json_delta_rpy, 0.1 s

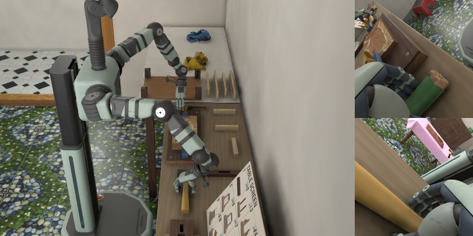R 444 -359 15, -1 0 -100, -98 22 1, 45, tips 12 11 105, 17 68 105, 3 69 105, -11 69 102. L 407 342 14, 0 0 -100, 1 100 0, 50, tips 13 -8 105, 17 -70 105, 4 -71 105, -10 -71 102. Base. Camera 428 -1633 1217, -1 84 -54, 100 1 0

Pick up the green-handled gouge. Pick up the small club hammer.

{"right": {"position": {"x": 0.3, "y": -0.3, "z": -1.2}, "grip": 0.57}, "left": {"position": {"x": -0.3, "y": 0.3, "z": -1.0}}}
